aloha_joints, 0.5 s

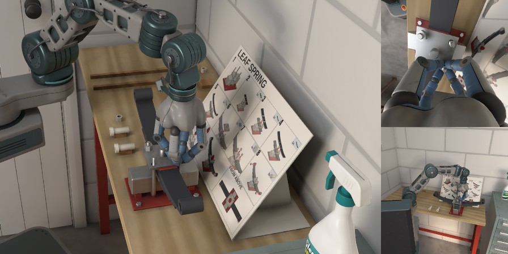R joints 13 69 36 67 -1 77 -27, 292 -501 125, 0 0 -100, 58 -81 0, 12, tips 0 -15 157, 16 0 157, 0 16 157, -15 0 157. Torso joints 572. Base. Camera -388 -1307 913, 55 62 -56, 77 -64 5
[0.220, 1.206, 0.628, 1.165, -0.015, 1.352, -0.464, 0.07, 0.000, -0.015, 0.157, 0.016, 0.000, 0.157, 0.000, 0.016, 0.157, -0.015, 0.000, 0.157, 0.572, 0.000, 0.000, 0.000]

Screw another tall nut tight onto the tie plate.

[0.189, 1.241, 0.659, 1.116, -0.019, 1.370, 0.569, 0.00, 0.000, 0.002, 0.148, -0.009, 0.000, 0.142, 0.000, -0.009, 0.142, 0.008, 0.000, 0.142, 0.572, 0.000, 0.000, 0.000]
